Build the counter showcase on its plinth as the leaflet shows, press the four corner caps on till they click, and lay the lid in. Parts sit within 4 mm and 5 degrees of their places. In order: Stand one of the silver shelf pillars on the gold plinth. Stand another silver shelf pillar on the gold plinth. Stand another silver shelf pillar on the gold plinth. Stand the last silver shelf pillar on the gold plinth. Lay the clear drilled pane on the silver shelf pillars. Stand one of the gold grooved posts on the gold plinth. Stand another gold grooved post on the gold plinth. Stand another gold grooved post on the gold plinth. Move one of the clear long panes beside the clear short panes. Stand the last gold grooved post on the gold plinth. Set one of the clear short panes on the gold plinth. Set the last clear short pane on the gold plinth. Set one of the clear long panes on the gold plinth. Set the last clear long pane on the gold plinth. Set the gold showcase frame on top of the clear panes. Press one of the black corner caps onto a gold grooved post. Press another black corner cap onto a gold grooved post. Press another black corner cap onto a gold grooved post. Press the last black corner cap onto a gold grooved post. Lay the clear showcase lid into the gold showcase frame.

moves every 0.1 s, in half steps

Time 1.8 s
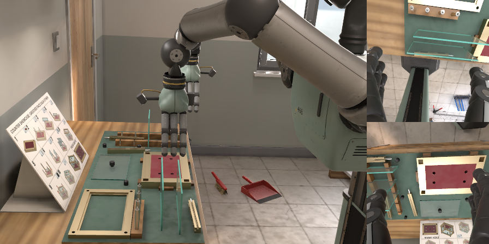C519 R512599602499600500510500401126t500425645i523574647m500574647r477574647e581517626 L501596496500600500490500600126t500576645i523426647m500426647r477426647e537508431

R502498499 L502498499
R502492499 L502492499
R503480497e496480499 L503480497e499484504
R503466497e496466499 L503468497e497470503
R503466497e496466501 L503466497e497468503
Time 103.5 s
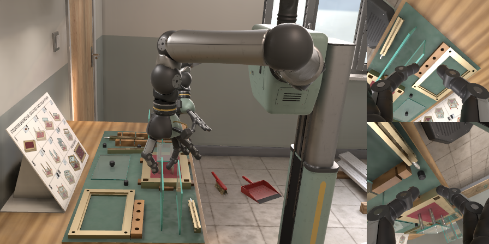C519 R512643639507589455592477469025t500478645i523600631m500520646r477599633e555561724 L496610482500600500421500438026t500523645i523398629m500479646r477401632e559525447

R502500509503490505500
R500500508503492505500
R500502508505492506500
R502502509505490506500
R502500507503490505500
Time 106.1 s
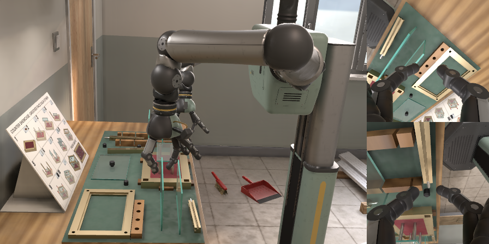C519 R511646649501595469600501506025t500478645i523600631m500520646r477599633e557559725 L496610482500600500421500438026t500523645i523398629m500479646r477401632e559525447

R502514501
R502528501
R502536501
R503538503
R502530501
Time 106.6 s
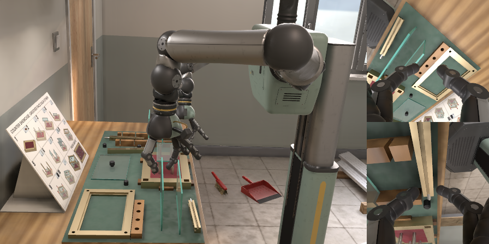C519 R511655649501595469600501506025t500478645i523600631m500520646r477599633e556562724 L496610482500600500421500438026t500523645i523398629m500479646r477401632e559525447

R502520499
R502510501
hold
hold
Rt500501500i500502498m500499500
Rt500505500m500496500
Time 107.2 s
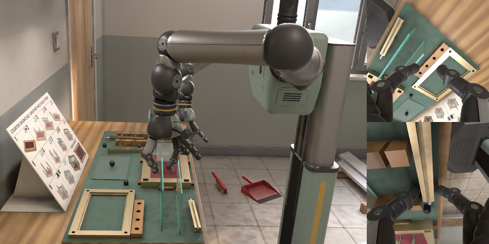C519 R511656649501595469600501506025t500478645i523600631m500520646r477599633e556563724 L496610482500600500421500438026t500523645i523398629m500479646r477401632e559525447

hold
Rm500496500
Rt500505500m500496500
Rt500505500m500496500
Rt500505500m500495500
R504500499500500500500t500502499m500497499
Rt500504498i500501499m500492497r500502498
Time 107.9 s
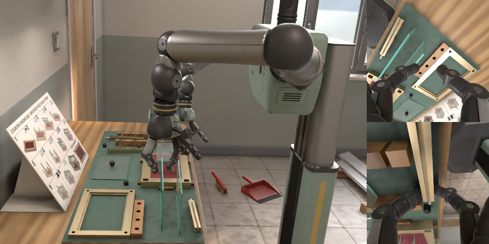C519 R511656649500595469600502505015t500483645i523600632m500515647r477599633e556563724 L496610482500600500421500438026t500523645i523398629m500479646r477401632e559525447

Rt500505497i500497503m500491496r500498502
R502500501t500507498i500494504m500491497r500495504
Rt500505499i500495504m500494498
Rt500504499m500496499r500498501
Ri500497502
Ri500500499m500495498
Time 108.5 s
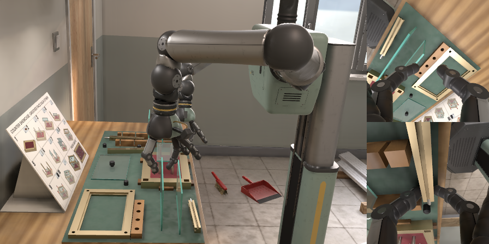C519 R511656649500595469600501506014t500483645i523593637m500515647r477593637e556563724 L496610482500600500421500438026t500523645i523398629m500479646r477401632e559525447

R502496501i500502499r500498501
R501476504i500499500r500497502
R499450510
R500436515502500501500
R501430517
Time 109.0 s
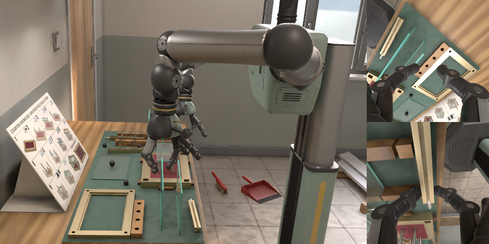C519 R511648651500595470600501505014t500483645i523591638m500515647r477591638e558559725 L496610482500600500421500438026t500523645i523398629m500479646r477401632e559525447

R501430519506500500500
R500432521510500501500t500505499i500499501m500493498r500499501
R500434523513500500500t500505498i500497502m500492497r500497502
R501436525515500500500t500506498i500495503m500491497r500496502
R501452519513500500500i500494504m500490497r500496502e486484498
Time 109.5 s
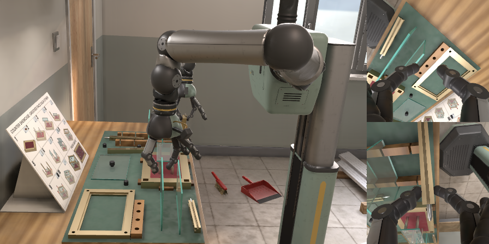C519 R511629657500598479600502505014t500483645i523589639m500515647r477588640e559554726 L496610482500600500421500438026t500523645i523398629m500479646r477401632e559525447

R500468513508500500500i500494504r500495503e488482499
R499476510506500500500i500494503r500495503e488478497 Le498500501
R501478511506500500500i500496502r500495503e488472497 Le498500501
R501476511506500500500e488468497 Le498500501
R502478509506500500500e491468495
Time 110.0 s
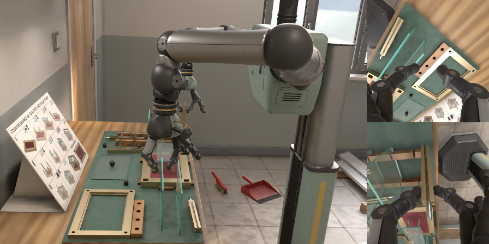C519 R510623660500599485600501505014t500483645i523581643m500515647r477582644e557547726 L496610482500600500421500438026t500523645i523398629m500479646r477401632e559525447

R502480509506500500500i500499501e492472498
Re494482498
hold
hold
hold
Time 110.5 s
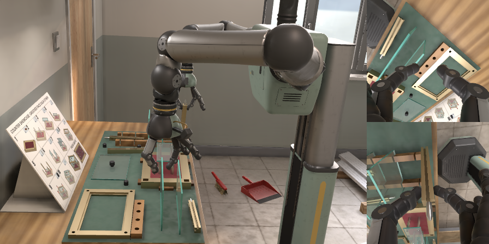C519 R510620662500599488600501505014t500483645i523581644m500515647r477581644e557543726 L496610482500600500421500438026t500523645i523398629m500479646r477401632e559525447

R503478497499490502500t500508497i500501499m500488495
R503460490498480501500t500514494i500502498m500479490r500501499e497470497
R505456470496472499500t500519492i500501499m500472485r500500499
R507460448496466499500i500499500r500499500
R507478425496464501500t500518492i500497501m500472485r500498501e444454471
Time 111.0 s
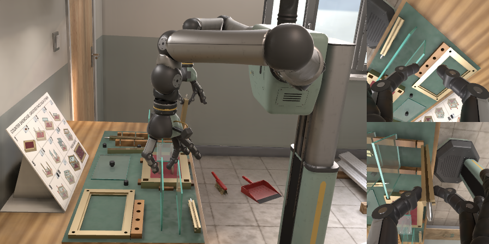C519 R511612655502599486597501525012t500485645i523581643m500514646r477581643e552536723 L496609482500600500421500438026t500523645i523398629m500479646r477401632e559525447

R506492408496464501500r500498501e428448460
R508498400496464501500i500498501r500498501e417456449
R510500401494464500500e419468443
R508498400494462500500e417470434
R508498400494462500500e419472427
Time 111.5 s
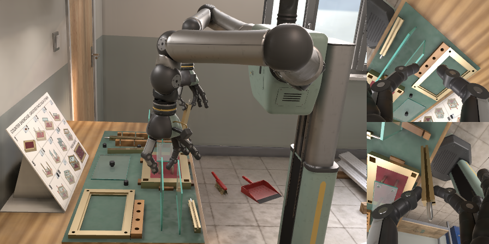C519 R513611629507598484582503557012t500485644i523578644m500514646r477579644e531524709 L496610482500600500421500438026t500523645i523398629m500479646r477401632e559525447

R506498400494464500500e423480421
R506498400493464502500e427494421
R509498398493462502500e432496412
R508498400494464500500e439494407
R508498400494464500500e446494399
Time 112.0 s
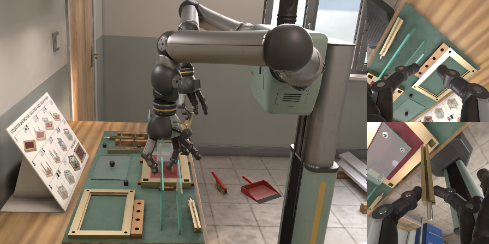C519 R515611600513598483557507582012t500485644i523578645m500514646r477579644e511521684 L496610482500600500421500438026t500523645i523398629m500479646r477401632e559525447

R508500402494464500500e455494404
R508498402493464502500
R508498400493464502500
R508498402495464503500
R508498407496464501500
